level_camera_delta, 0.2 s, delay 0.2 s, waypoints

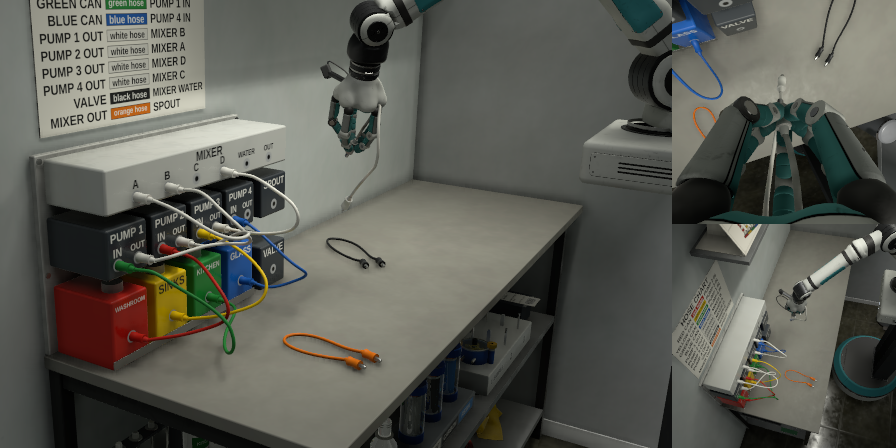R 44 302 1579, -10 95 30, 98 14 -11, 11, tips 0 -12 146, 10 -2 146, 7 11 146, -9 13 147, -14 -5 147. Base. Camera 641, 1 29 96, 100 -3 0

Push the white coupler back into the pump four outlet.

R500499500500500501512t500525482i466510471m479471471r522469470l536511470 B500500500
